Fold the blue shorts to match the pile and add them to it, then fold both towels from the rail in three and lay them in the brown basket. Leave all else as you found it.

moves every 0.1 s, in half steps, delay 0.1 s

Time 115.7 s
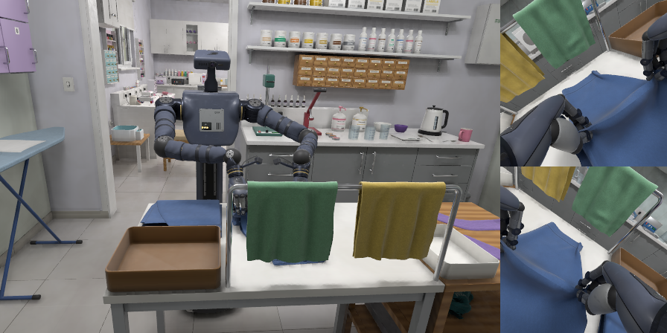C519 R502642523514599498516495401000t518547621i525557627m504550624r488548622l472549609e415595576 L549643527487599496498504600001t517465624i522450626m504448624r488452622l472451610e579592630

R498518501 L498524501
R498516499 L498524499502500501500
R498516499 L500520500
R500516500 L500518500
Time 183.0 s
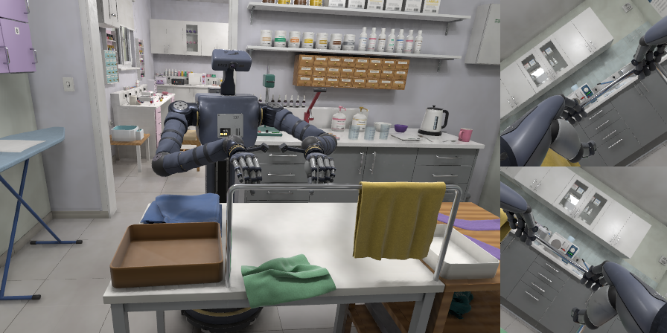C519 R507590460520573435514432428046t515516624i521577625m504577625r488578621l472580609e423602538 L550590464493573432500569573046t515484624i521423626m504423625r488422622l472420610e590587585

R499458502504500501500 L498458501504500499500
R501454496506500500500 L499452496504500501500
R500448492506500500500 L500448492506502502500
R502452486504500501500 L501452488506500500500
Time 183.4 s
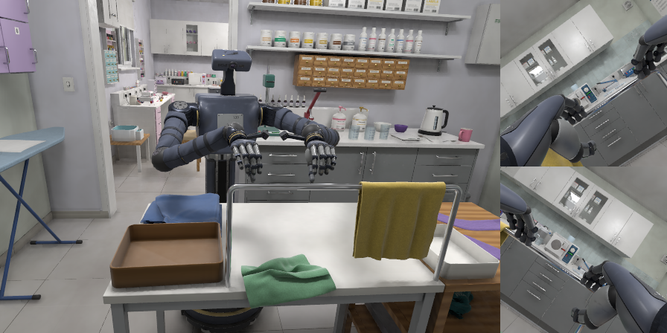C519 R507581461520575437514434426046t515516624i521577625m504577625r488578621l472580609e424596535 L550581464493575434500566575046t515484624i521423626m504423625r488422622l472420610e591580584

R501462484504500501500 L501462484504500499500
R502478480504500501500 L502478480504500501500
R501492473504500501500 L503492474
R503502468 L503502468502500501500
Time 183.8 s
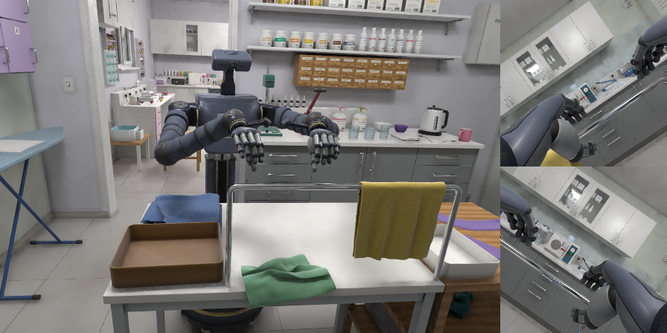C519 R507572457520577440515437424046t515516624i521577625m504577625r488578621l472580609e428589533 L551572461492578437500563578046t515484624i521423626m504423625r488422622l472420610e588573580

R503506461 L503506461e474482476
R502508463501500498500 L504506464e474486476
R502510471 L504508470501500498500
R503506484 L501506484
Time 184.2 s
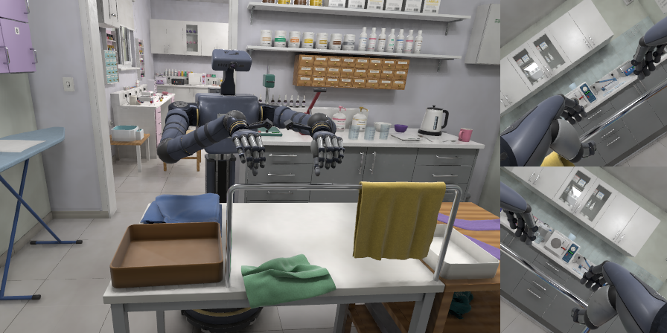C519 R507573451519578441515438423046t515516624i521577625m504577625r488578621l472580609e430587532 L551573454492578438500562579046t515484624i521423626m504423625r488422622l472420610e583570575

R502500494500500500500 L502500494500498500500
hold
hold
R497502512502500501500 L501502511502500501500
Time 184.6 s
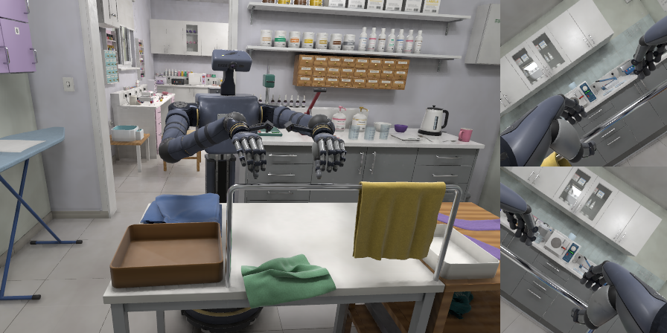C519 R508574447520579442515439422046t515516624i521577625m504577625r488578621l472580609e431587532 L552574451493579439500561579046t515484624i521423626m504423625r488422622l472420610e581569574

R496504522504500501500 L502504523504500501500
R494506536506502502500e483506501 L503508538506500502500
R492510548508502500500 L506510550508502500500
R491514554510500501500 L507514554510502501500
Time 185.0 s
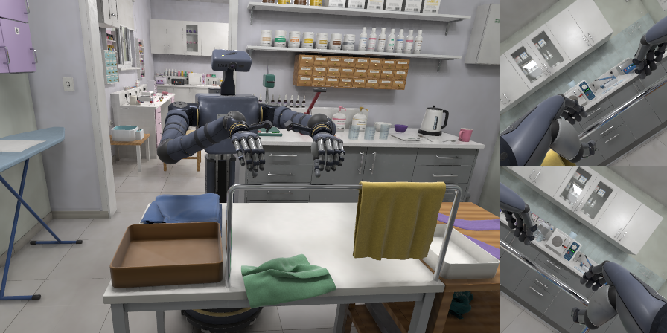C519 R507575452519580443514441421046t515517624i521577625m504577625r488578621l472580609e430588532 L552575456492580441499559580046t515484624i521423626m504423625r488422622l472420610e584570577

R491518554510500501500 L507518556510500501500
R490520549510500501500 L506522552510500501500
R491524545512500501500 L508522546512500503500
R491524539512500503500 L510524538512500503500
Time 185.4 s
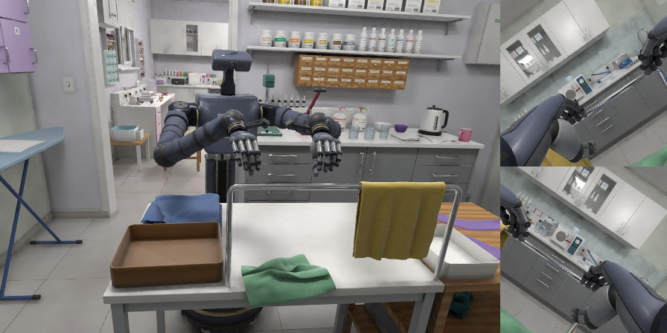C519 R505579464519584449514446417046t515517624i521577625m504577625r488578621l472580609e426592533 L554579468492584446499554584046t515484624i521423626m504423625r488422622l472420609e592572584

R491526531512500503500 L510528532512502501500e519500522
R491528522510500501500 L509530526512502501500e514498517
R493532519512500501500 L509532519512500501500e511502513
R491536516512500501500 L510536517512500501500e509502511
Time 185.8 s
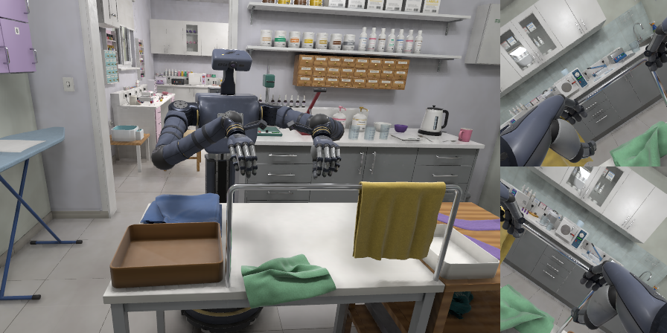C519 R503585471518588456515453413046t515517624i521577625m504577625r488578621l472580609e424595535 L556585475490588454499546589046t515484624i521423626m504423625r488422622l472420609e597573589

R492540512512500501500 L510538515513500499500e507504510
R492542512512500501500 L511540513513500499500
R492546512512500501500 L509548513512500501500
R491552510512500501500e485516508 L511552512512500501500
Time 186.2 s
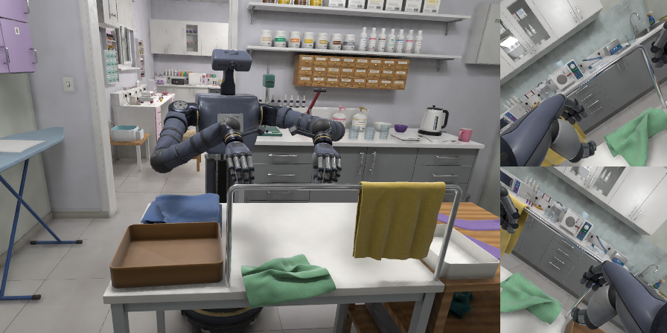C519 R501594475517592464515462409046t515517624i521577625m504577625r488578621l472580609e422599536 L558594479490592462498538593046t515484624i521423626m504423625r488422622l472420610e598574591

R491554508512500501500 L512554510512500501500
R491556508515500500500 L510556509512500501500
R492558506513500499500 L510560507512500501500
R491558504510500501500 L509558505512500501500
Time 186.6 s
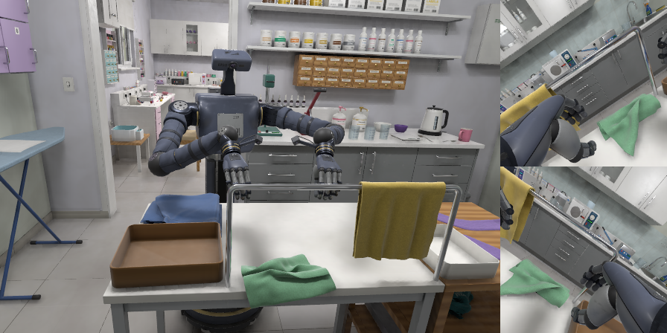C519 R500606477516595474516471406046t515517624i521577625m504577625r488578621l472580609e419603538 L560606482489595471498529596046t515484624i521423626m504423625r488422622l472420609e598578592

R491554502510500501500 L507554504510500501500
R494544500508500502500 L506542502506500500500
R496530501506500502500 L504530501504500499500
R498514499 L502514501
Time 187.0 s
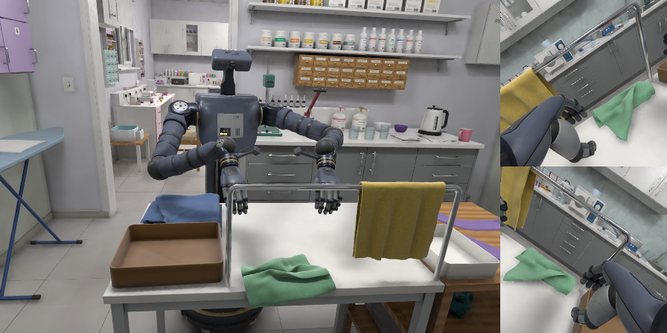C519 R498617478516597480516478404046t515517624i521577625m504577625r488578621l472580609e418608541 L562617483488597478498522597046t515484624i521423626m504423625r488422622l472420609e598581592

L500504500502500501500
hold
R499500502
hold
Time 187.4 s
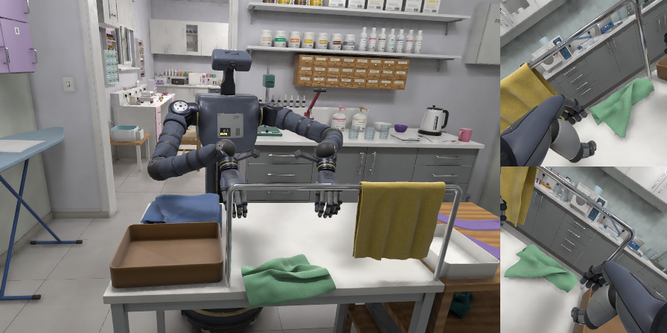C519 R498620478515597482516479403046t515517624i521577625m504577625r488578621l472580609e417608541 L562620483488597480498520598046t515484624i521423626m504423625r488422622l472420610e597582591

hold
R507500490500498500500t500503500i500499500r500497500l500497500 L495502496i500501500m500501500
R514502475t501507500i500496500m500498500 L490508491502500501500
R521506462498496499500t500502500i500499500m500499500 L486516483506500502500
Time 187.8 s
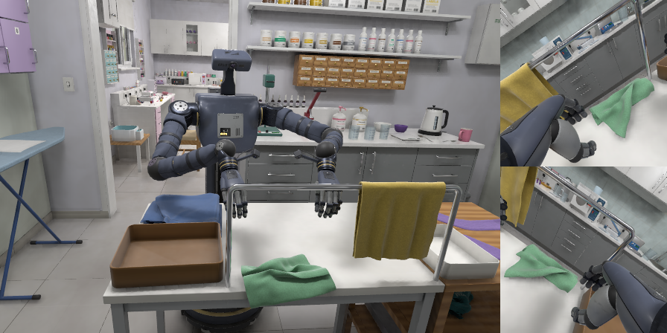C519 R498620477516597482516479404045t515517624i521577625m504577625r488577621l472579609e418608541 L562620482488597479498520598046t515484624i521423626m504423625r488422622l472420609e597582591

R528512454498494499500t500506500i500497500m500498500 L481522478508500502500e477494471
R528516452498492499500t500498500i500499500 L479524477508500500500e473498469
R528518452498492499500i500499500 L479526479508500500500e471506471
R525522455498494499500m500499500 L478530481508500502500
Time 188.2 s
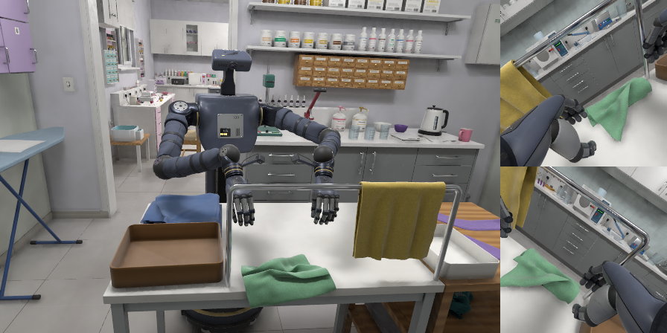C519 R503622469516597482519479404038t515522624i521574625m504576625r488575622l472577609e424606539 L559624479487598484498516599045t515484624i521423626m504423625r488422622l472420610e592582585

R525524457498494499500 L480532482508500502500
R524526461498492499500 L483534480508500502500
R523528463496492499500 L483536480508500500500
R521530464496494499500 L482536482506500500500
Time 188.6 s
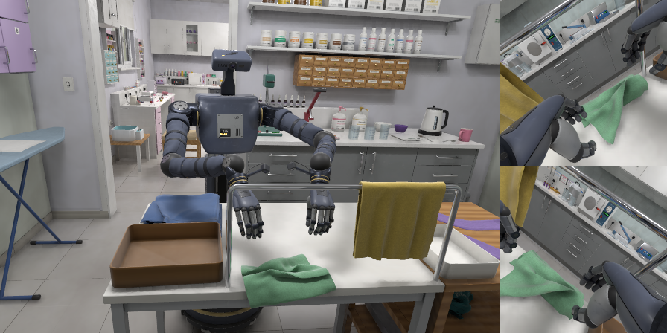C519 R508627459517597482525478406040t515519624i521574625m504574625r488575622l472577609e432603538 L554631475485598490498510600045t515484624i521423626m504423625r488422622l472420609e585584580

R520532468499494498500 L482536484506500502500
R519534472 L485540485504500501500
R516536473498498499500 L485542485
R515544475 L485544485
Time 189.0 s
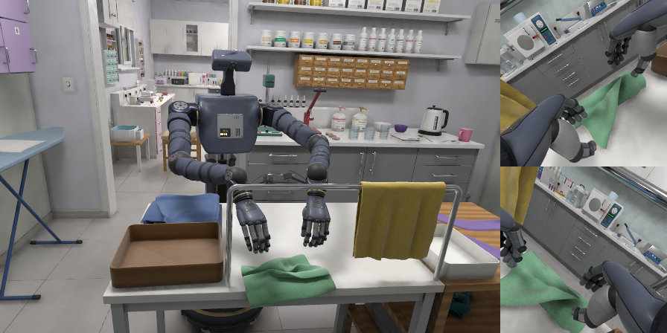C519 R513635450519597482529477407040t515519624i521574625m504574625r488575622l472577609e440600538 L550640471484599496498504600045t515484624i521423626m504423625r488422622l472420610e577587575

R514546479 L487544488
R511538484 L490538493
R505528491 L493526494
R501514496 L497514497
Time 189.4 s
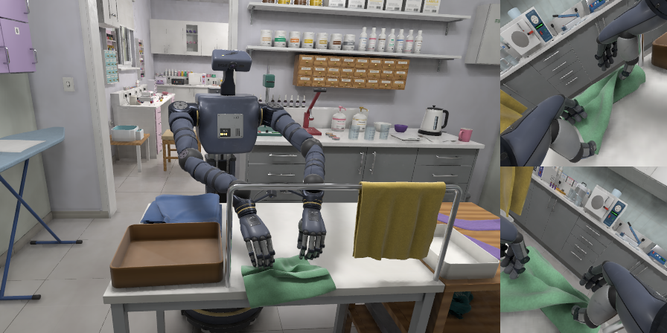C519 R516644446519597482530477408040t515519624i521574625m504574625r488575622l472577609e449597539 L547649468484599496498504600045t515484624i521423626m504423625r488422622l472420609e571591572

hold
hold
hold
R499508502 L498502501
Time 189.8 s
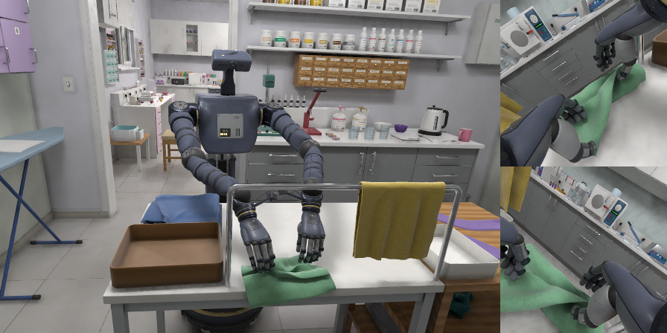C519 R517646445519596481530476408040t515519624i521574625m504574625r488575622l472577609e451597540 L547651468485599496498504600045t515484624i521423626m504423625r488422622l472420610e569592572

R499514502e502496499 L497506503502500501500
R501516502e502494499 L497508503
R500514500500502500500e504494501 L497506503
R499518502e506498502 L497508503
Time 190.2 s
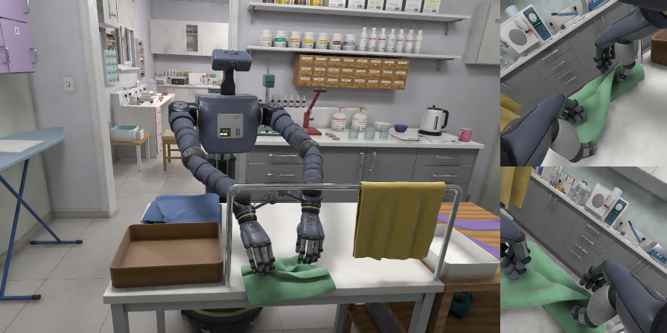C519 R517649445519596481530476407040t515519624i521574625m504574625r488575622l472577609e451596540 L546653468484599496498503600045t515484624i521423626m504423625r488422622l472420609e569593572

R501514502 L497506503
R501510502 L498504501
hold
R498500499
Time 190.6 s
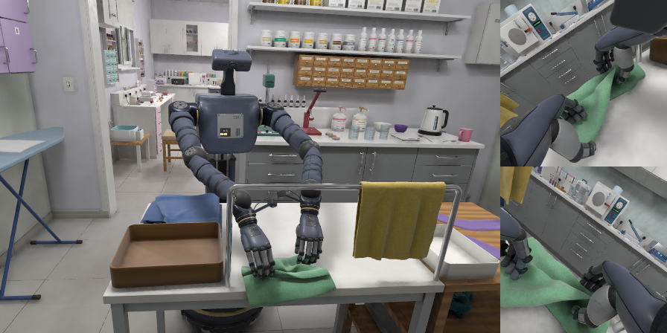C519 R517651446519596481529476407040t515519624i521574625m504574625r488575622l472577609e453596540 L546654469484599496498503600045t515484624i521423626m504423625r488422622l472420610e569593572

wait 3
Rt500505500i500495500m500495500r500495500l500495500
hold
Ri500495500m500495500r500495500l500495500
Rt500504500i500495500m500495500r500495500l500495500
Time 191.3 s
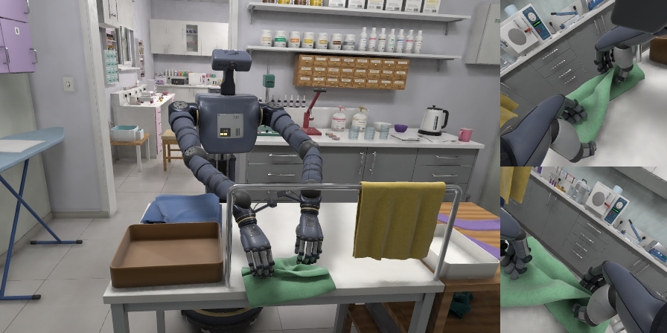C519 R517651446519596481529476407032t515523624i521570625m504570625r488571621l472573609e453596540 L546654469484599496498503600045t515484624i521423626m504423625r488422622l472420609e569593572

Ri500495500m500495500r500495500l500495500
Rt500504500i500495500m500495500r500495500l500495500
Rt500504500i500494500m500495500r500495500l500494500
Rt500504500i500494500m500495500r500495500l500494500
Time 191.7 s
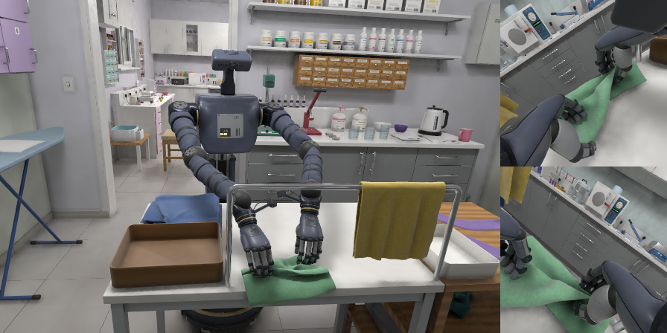C519 R517651446519596481529476407023t515526624i521564626m504565625r488565622l472567609e453596540 L546654469484599496498503600045t515484624i521423626m504423625r488422622l472420609e569593572

Rt500504500i500494500m500495500r500495500l500494500
Rt500505500i500494500m500495500r500495500l501494500
Rt500505500i500494500m500495500r500495500l501494500
Rt500506500i500493500m500495500r500495500l500494500
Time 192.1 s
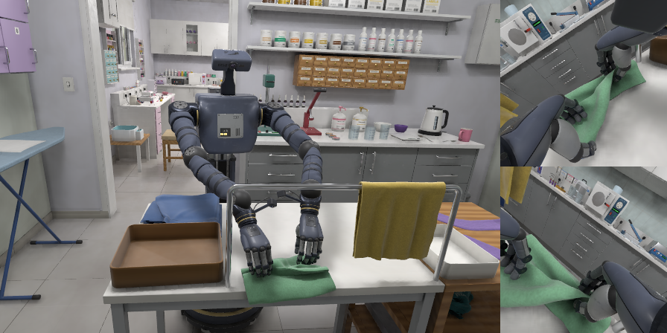C519 R517651446519596481529476407013t515530625i521558626m504559626r488559622l472559609e453596540 L546654469484599496498503600045t515484624i521423626m504423625r488422622l472420610e569593572

Rt499507499i500493499m500494499r500495500l500494500
Rt500508499i500492498m500494499r500495500l500494500
Rt500504499i500492498m500494500r500495500l500494500
Ri500497499m500494500r500494500
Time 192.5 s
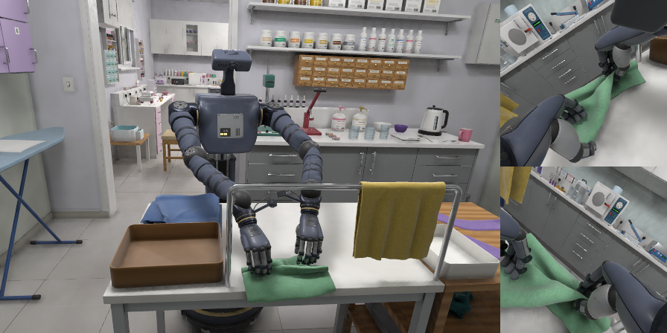C519 R517651446519596481529476407009t515530626i521554626m504555626r487553622l472552610e453596540 L546654469484599496498503600045t515484624i521423626m504423625r488422622l472420610e569593572

Rm500493499r500494500
Rt500511497i499495498m500497498
Rt500518495i499491497m500497497
Rt501524493i499488496m501496497
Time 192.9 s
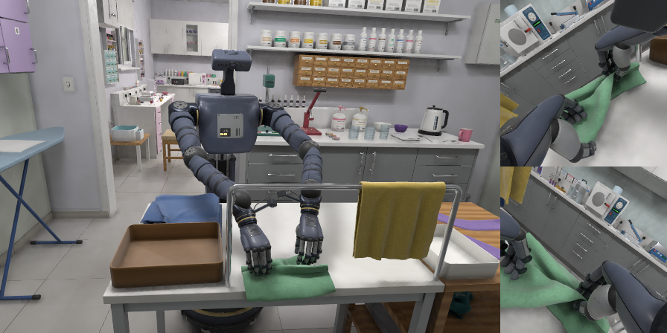C519 R517651446519596481529476407008t516529626i521553626m504552626r487548622l472549610e453596540 L546654469484599496498503600045t515484624i521423626m504423625r488422622l472420610e569593572

Rt501525492i499487495m501494497
hold
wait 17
L500502500
L500506500
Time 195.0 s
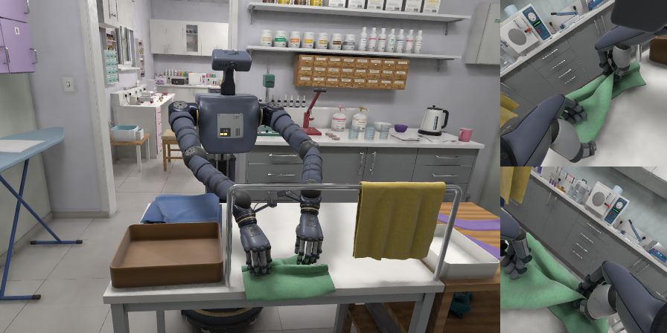C519 R517651446519596481529476407007t516531625i522552626m504553626r487548623l472549610e453596540 L546654469484599496498503600045t515484624i521423626m504423625r488422622l472420610e569593572

L498508499
L498508499
L498508501
L499506502
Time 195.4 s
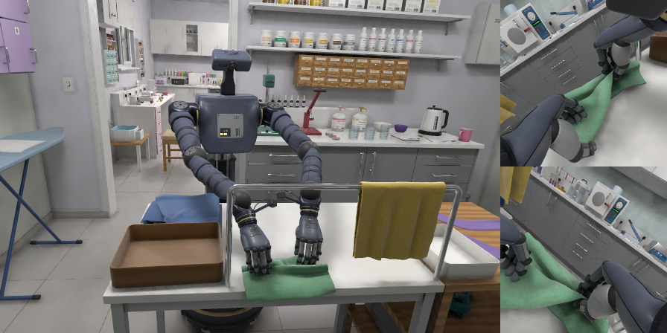C519 R517651446519596481529476407007t516531625i522552626m504553626r487548623l472549610e453596540 L546655469484599496498503600045t515484624i521423626m504423625r488422622l472420609e568594572

L500506500
L500506500
L498506499
L498506499
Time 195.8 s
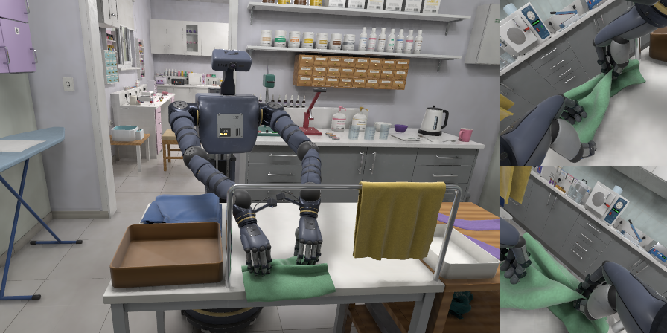C519 R517651446519596481529476407007t516531625i522552626m504553626r487548623l472549610e453596540 L546656469484599496498503600045t515484624i521424625m504424625r488422622l472420610e567595572

L500506500i500499500m501499500r500501500
hold
L499506502
hold
hold
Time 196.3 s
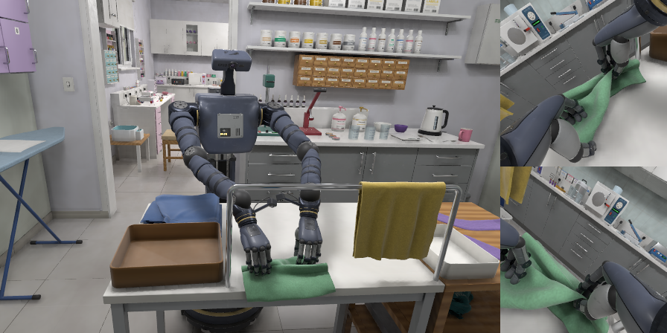C519 R517651446519596481529476407007t516531625i522552626m504553626r487548623l472549610e453596540 L546657469484599496498504600045t515484624i521424625m504423625r488422622l472420609e567595572

Lt500495500i500505500m500504500r500505500l500504500
L498506499
Lt500495500i500505500m500505500r500505500l500504500
L499508502t500496500i500505500m500504500r500505500l500504500
Lt500496500i500505500m500504500r500505500l500504500
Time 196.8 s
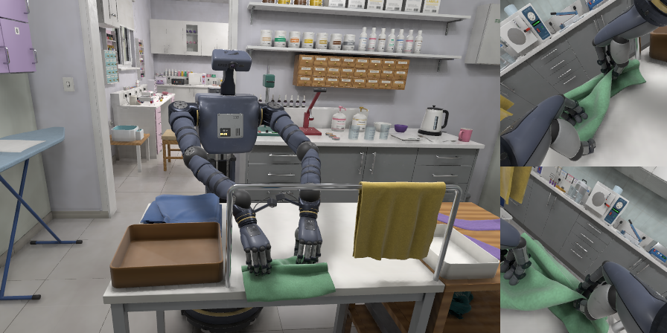C519 R517651446519596481529476407007t516531625i522552626m504553626r487548623l472549610e453596540 L545657468484599496498504600037t515480624i521427625m504427625r488426622l472424609e567595572

Lt500496500i500505500m500504500r500505500l500504500
Lt500496500i500506500m500504501r500505500l500505500
Lt500496500i500506500m500504501r500505500l500505500
L501510502t500495500i500506500m500504500r500505500l500506500
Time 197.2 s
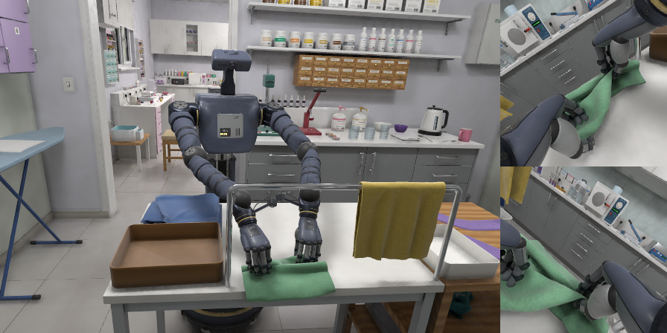C519 R517651446519596481529476407007t516531625i522552626m504553626r487548623l472549610e453596540 L545657468484599495498504600029t515475624i521431626m504431625r488431622l472429610e567595572

Lt500495500i500507500m500505500r500506500l500506500
Lt500495500i500507500m500505500r500506500l501506500
Lt500495500i500508499m500505500r500506500l501506500
L501510504t500495500i500509499m500505500r500506500l500506500
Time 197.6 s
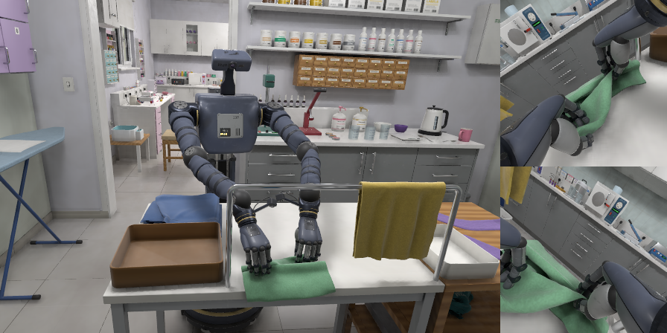C519 R517651446519596481529476407007t516531625i522552626m504553626r487548623l472549610e453596540 L545657468484599495498505600018t515470625i521437626m504436625r488437622l472436610e567595572

Lt499495500i500508499m500505500r500506499l500506500
Lt499494499i500507499m500505500r500506499l500506500
Lt499494499i499507499m500505500r500506499l500506500
Lt499493499i499507499m500505500r500505500l500506500
